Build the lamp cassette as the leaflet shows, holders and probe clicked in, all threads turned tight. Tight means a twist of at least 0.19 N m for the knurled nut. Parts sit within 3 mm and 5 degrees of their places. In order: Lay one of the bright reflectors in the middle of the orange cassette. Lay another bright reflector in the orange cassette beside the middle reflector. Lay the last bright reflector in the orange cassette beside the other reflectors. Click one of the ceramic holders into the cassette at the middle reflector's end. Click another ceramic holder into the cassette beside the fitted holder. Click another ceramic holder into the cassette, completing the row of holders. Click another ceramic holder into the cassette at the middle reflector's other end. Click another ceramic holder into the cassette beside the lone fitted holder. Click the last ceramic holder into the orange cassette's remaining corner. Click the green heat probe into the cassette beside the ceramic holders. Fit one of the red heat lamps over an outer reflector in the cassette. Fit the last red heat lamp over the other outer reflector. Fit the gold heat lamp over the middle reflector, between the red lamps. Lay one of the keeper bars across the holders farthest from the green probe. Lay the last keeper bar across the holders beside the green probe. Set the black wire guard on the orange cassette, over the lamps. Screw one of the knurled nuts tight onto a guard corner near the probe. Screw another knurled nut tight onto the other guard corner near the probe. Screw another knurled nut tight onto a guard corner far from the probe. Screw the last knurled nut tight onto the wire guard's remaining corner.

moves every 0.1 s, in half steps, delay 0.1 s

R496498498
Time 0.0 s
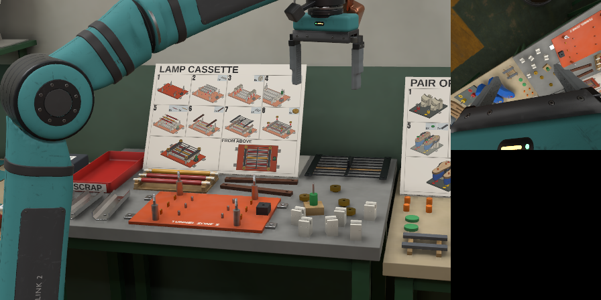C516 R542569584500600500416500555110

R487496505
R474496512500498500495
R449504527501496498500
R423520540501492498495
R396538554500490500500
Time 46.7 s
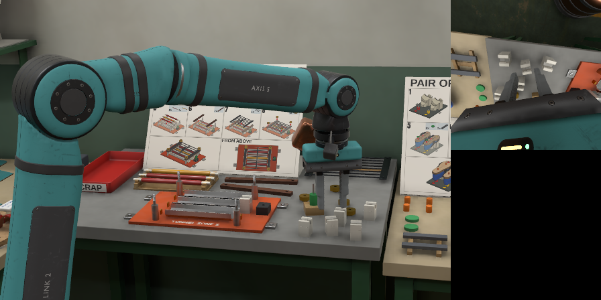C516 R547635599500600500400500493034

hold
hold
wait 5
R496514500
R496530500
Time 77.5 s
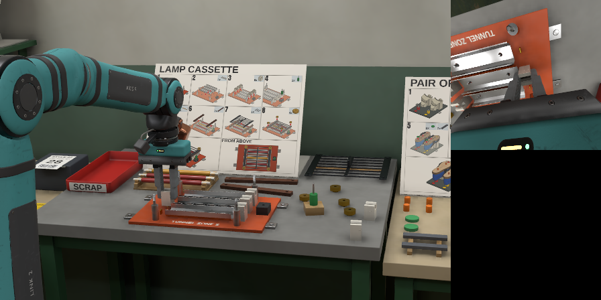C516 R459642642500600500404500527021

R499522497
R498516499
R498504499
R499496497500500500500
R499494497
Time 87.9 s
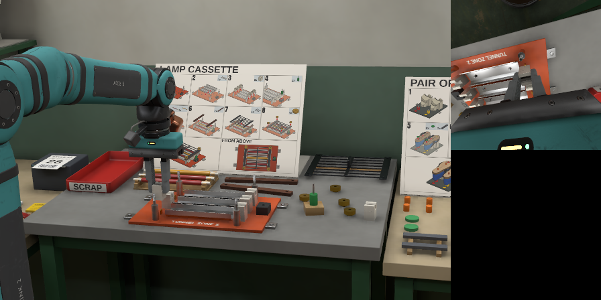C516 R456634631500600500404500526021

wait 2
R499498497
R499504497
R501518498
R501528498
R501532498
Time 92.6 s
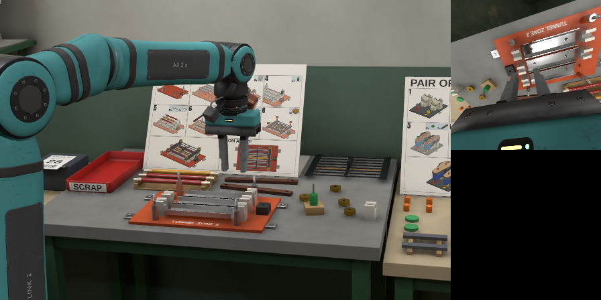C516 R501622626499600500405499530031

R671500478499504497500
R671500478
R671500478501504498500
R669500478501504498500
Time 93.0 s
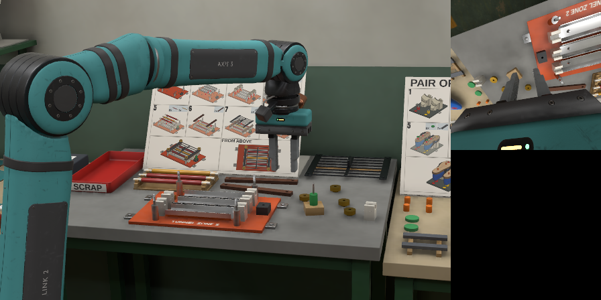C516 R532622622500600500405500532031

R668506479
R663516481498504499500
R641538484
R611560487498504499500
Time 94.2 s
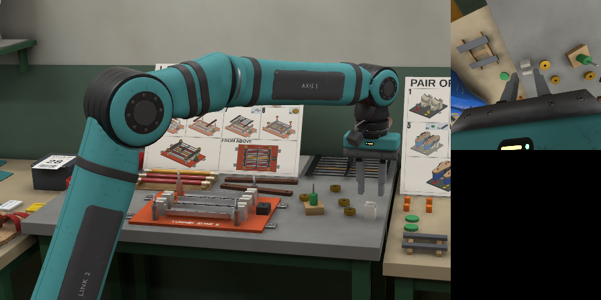C516 R570635618500600500407500536031

hold
hold
R496496500
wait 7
R496514500
R496530500
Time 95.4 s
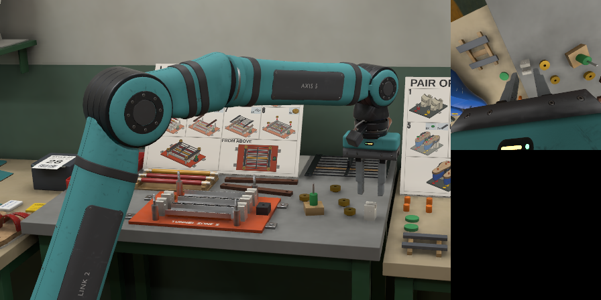C516 R570635618500600500407500536031

R496546500
R498548499
R498540499
R498530499
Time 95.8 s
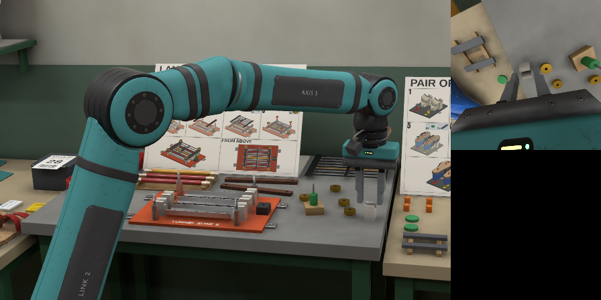C516 R570642618500600500407500536031

hold
hold
hold
R496498498500500500469
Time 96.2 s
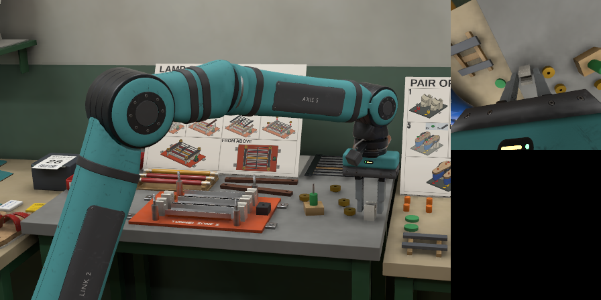C516 R570645618500600500407500536031

hold
hold
R497498501
hold
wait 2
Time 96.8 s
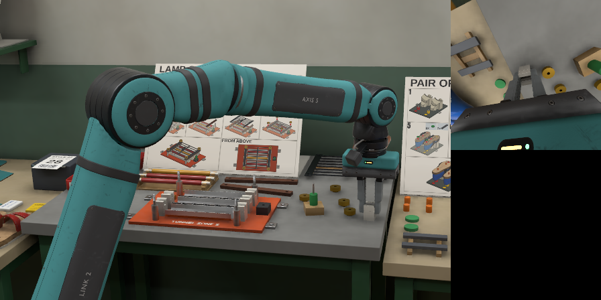C516 R570645618500600500407500536021

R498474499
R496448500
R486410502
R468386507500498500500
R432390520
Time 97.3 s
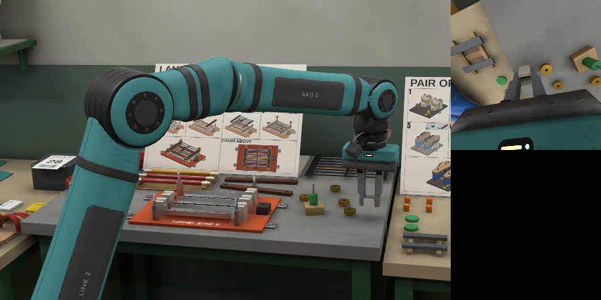C516 R569637618500600500407500536021

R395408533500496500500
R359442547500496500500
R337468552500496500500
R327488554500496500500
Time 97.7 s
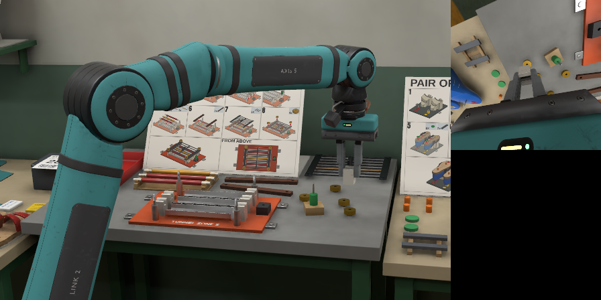C516 R553624623500600500406500534021

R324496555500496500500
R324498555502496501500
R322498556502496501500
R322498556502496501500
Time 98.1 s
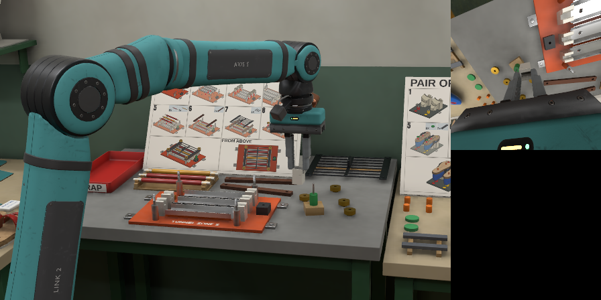C516 R526623632501600500405501532021

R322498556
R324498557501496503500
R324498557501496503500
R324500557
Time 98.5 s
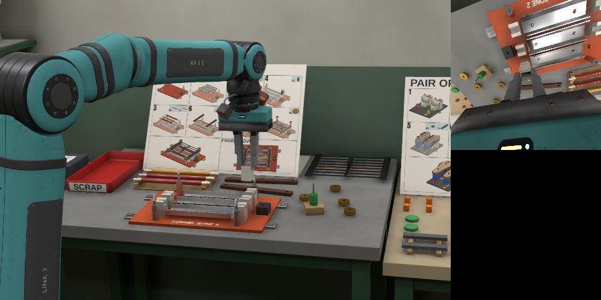C516 R499623641501600500405501530021

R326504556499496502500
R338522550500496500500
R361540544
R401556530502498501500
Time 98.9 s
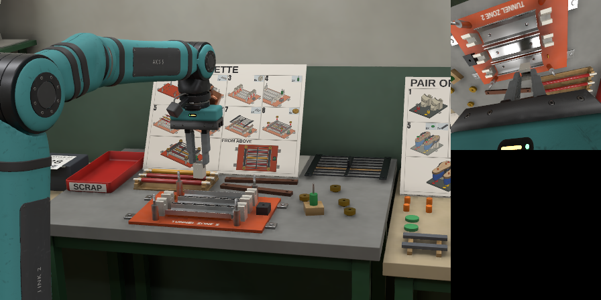C516 R475624649501600499404501528021

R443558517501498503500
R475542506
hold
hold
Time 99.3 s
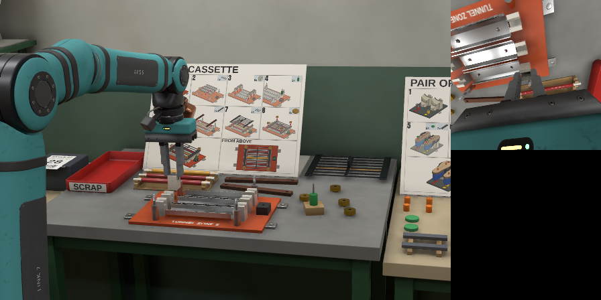C516 R462633653500600500404500527021

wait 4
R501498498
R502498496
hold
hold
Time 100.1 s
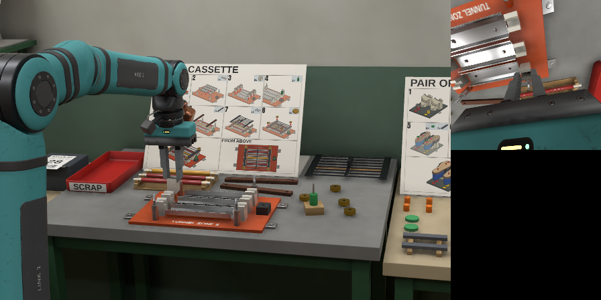C516 R462634653500600500404500527021

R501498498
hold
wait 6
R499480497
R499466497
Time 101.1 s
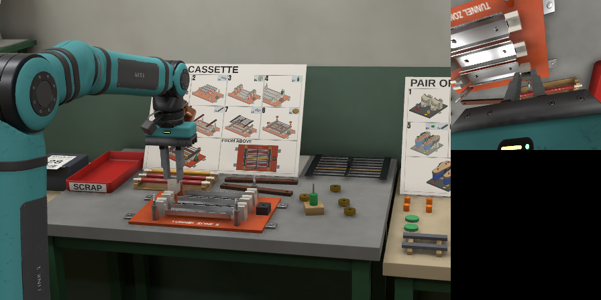C516 R462634653500600500404500527021

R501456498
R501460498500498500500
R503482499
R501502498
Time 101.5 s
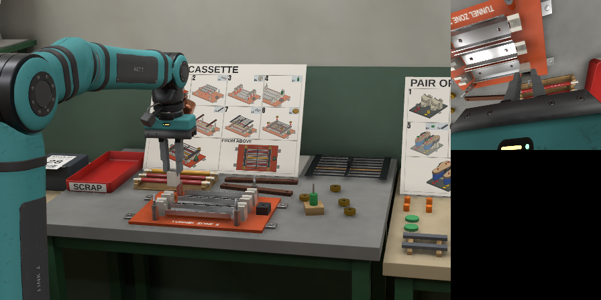C516 R462629653500600500404500526021

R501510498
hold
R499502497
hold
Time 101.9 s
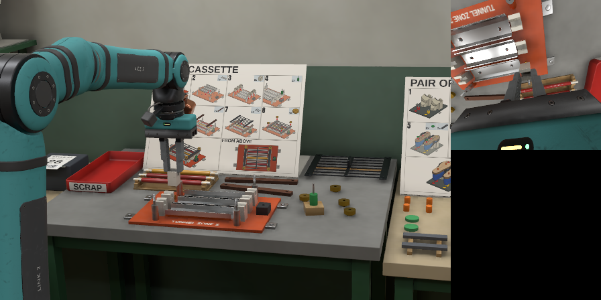C516 R463630653500600500403500526021

hold
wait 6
R501512498
R501524498
R501532498
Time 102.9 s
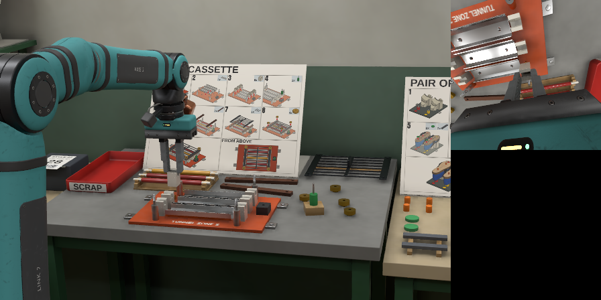C516 R463631653500600500403500526021

R501530498
R499522497
R499516497
R499510497
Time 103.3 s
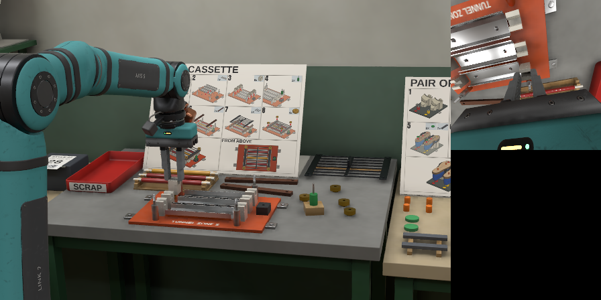C516 R463636653500600500403500526021

R501506498
hold
R501500498
hold
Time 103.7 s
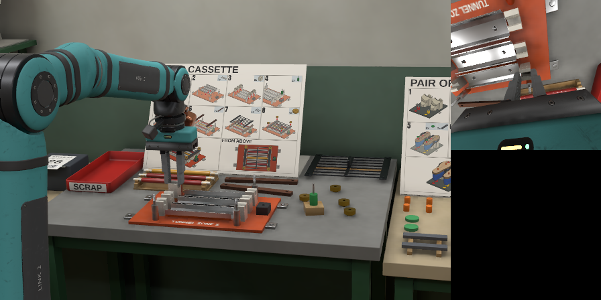C516 R463637653500600500403500526021

hold
R501506498
R501514498
R501520498
R501524498
R501522498
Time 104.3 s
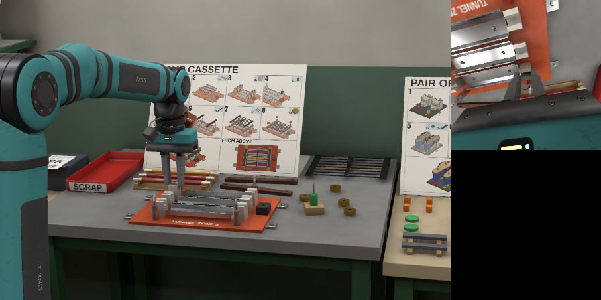C516 R463638653500600500403500526021

R501518498
R501504498
R501496498
R501494498
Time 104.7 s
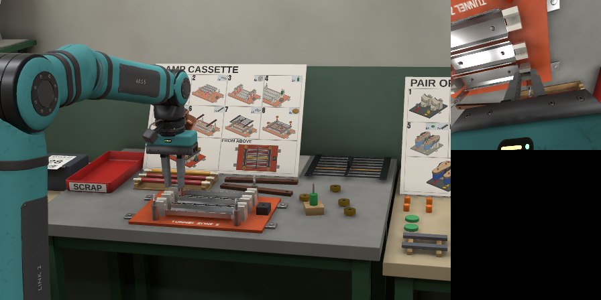C516 R463639653500600500403500526021

hold
hold
hold
R501494498503500499510
R501494498503500499507
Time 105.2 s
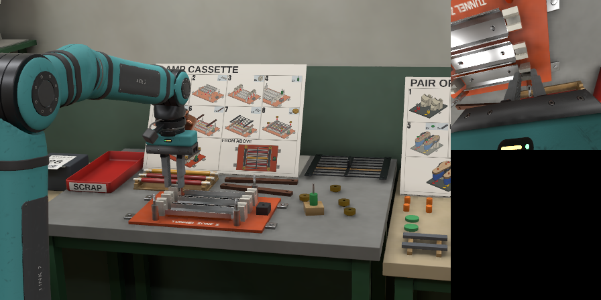C516 R463639653500600499403500526025

hold
R499498497500500500500
hold
hold
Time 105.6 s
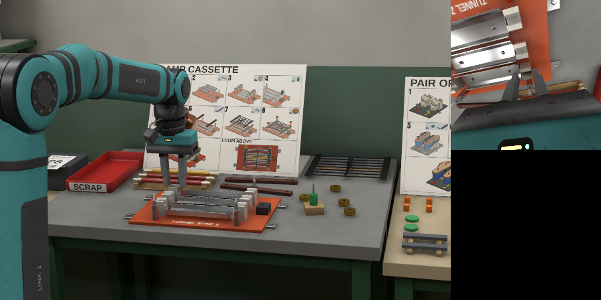C516 R463639653500600500403500526028

hold
R499476497
R501456498
R514430494
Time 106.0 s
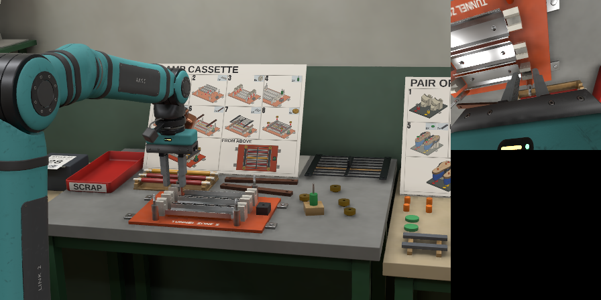C516 R463638653500600500403500526028

R535420488
R573428478
R610444467500498500500
R638468458
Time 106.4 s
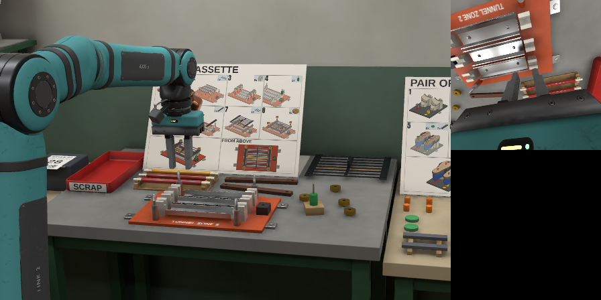C516 R471625651500600500403500526028

R654484453
R660492451
R660496449498498499503
R662496450
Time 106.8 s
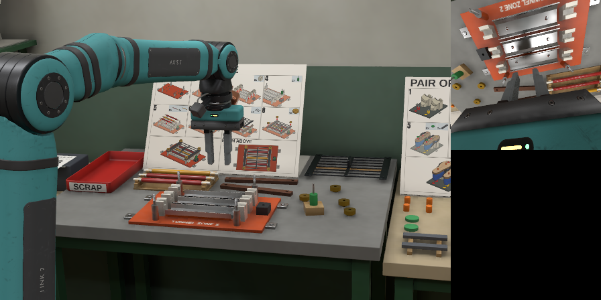C516 R496623644499600500403499525031

R662498450499498497500
R662498450501498498500
R660500451
R649502455
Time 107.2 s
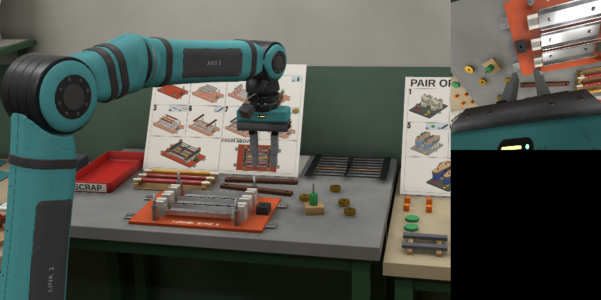C516 R521623636499600500403499524031

R630508461499498497500
R597512469
R564516478
R533514487
